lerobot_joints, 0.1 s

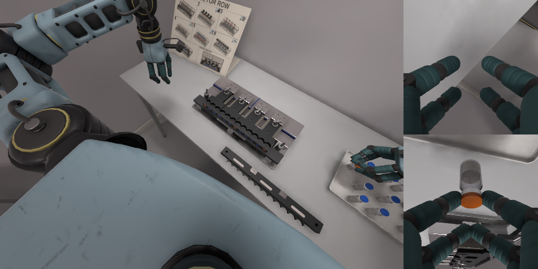R joints 95 73 -107 85 -59 75 3, 474 -357 104, -1 47 -88, -100 -3 0, 16, tips 19 -15 130, 19 17 130, -19 6 127, -19 -6 127. L joints 89 86 -79 119 -85 99 -120, 386 367 195, 0 0 -100, -89 -46 0, 20, tips 19 18 131, 19 -18 131, -19 -18 131, -19 18 131. Torso joints 692. Base. Camera 106 31 550, 38 23 -90, 52 -86 0
{"right_j1.pos": 95.0, "right_j2.pos": 73.0, "right_j3.pos": -106.8, "right_j4.pos": 84.7, "right_j5.pos": -58.9, "right_j6.pos": 74.8, "right_j7.pos": 2.8, "right_grip.pos": 14, "right_thumb_x.pos": 18.5, "right_thumb_y.pos": -14.9, "right_thumb_z.pos": 129.8, "right_index_x.pos": 18.6, "right_index_y.pos": 17.1, "right_index_z.pos": 130.4, "right_middle_x.pos": -18.6, "right_middle_y.pos": 5.7, "right_middle_z.pos": 127.1, "right_ring_x.pos": -18.6, "right_ring_y.pos": -5.8, "right_ring_z.pos": 126.9, "left_j1.pos": 89.4, "left_j2.pos": 86.0, "left_j3.pos": -78.8, "left_j4.pos": 118.6, "left_j5.pos": -85.0, "left_j6.pos": 99.1, "left_j7.pos": -119.7, "left_grip.pos": 18, "left_thumb_x.pos": 18.5, "left_thumb_y.pos": 18.0, "left_thumb_z.pos": 131.3, "left_index_x.pos": 18.6, "left_index_y.pos": -18.1, "left_index_z.pos": 130.8, "left_middle_x.pos": -18.6, "left_middle_y.pos": -17.8, "left_middle_z.pos": 131.0, "left_ring_x.pos": -18.6, "left_ring_y.pos": 17.9, "left_ring_z.pos": 130.9, "t1.pos": 691.6, "forward.pos": 0.0, "left.pos": 0.0, "turn_left.pos": 0.0}

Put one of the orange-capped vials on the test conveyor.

{"right_j1.pos": 99.7, "right_j2.pos": 71.1, "right_j3.pos": -107.2, "right_j4.pos": 96.9, "right_j5.pos": -61.3, "right_j6.pos": 70.6, "right_j7.pos": 19.1, "right_grip.pos": 1, "right_thumb_x.pos": 18.5, "right_thumb_y.pos": -2.4, "right_thumb_z.pos": 125.1, "right_index_x.pos": 18.6, "right_index_y.pos": -2.4, "right_index_z.pos": 121.7, "right_middle_x.pos": -18.6, "right_middle_y.pos": -4.5, "right_middle_z.pos": 121.8, "right_ring_x.pos": -18.6, "right_ring_y.pos": 3.6, "right_ring_z.pos": 122.0, "left_j1.pos": 89.0, "left_j2.pos": 86.0, "left_j3.pos": -78.5, "left_j4.pos": 118.6, "left_j5.pos": -85.1, "left_j6.pos": 99.0, "left_j7.pos": -119.8, "left_grip.pos": 18, "left_thumb_x.pos": 18.5, "left_thumb_y.pos": 17.9, "left_thumb_z.pos": 131.3, "left_index_x.pos": 18.6, "left_index_y.pos": -17.6, "left_index_z.pos": 131.6, "left_middle_x.pos": -18.6, "left_middle_y.pos": -17.6, "left_middle_z.pos": 131.1, "left_ring_x.pos": -18.6, "left_ring_y.pos": 17.6, "left_ring_z.pos": 131.1, "t1.pos": 691.7, "forward.pos": -0.1, "left.pos": 0.0, "turn_left.pos": 0.0}
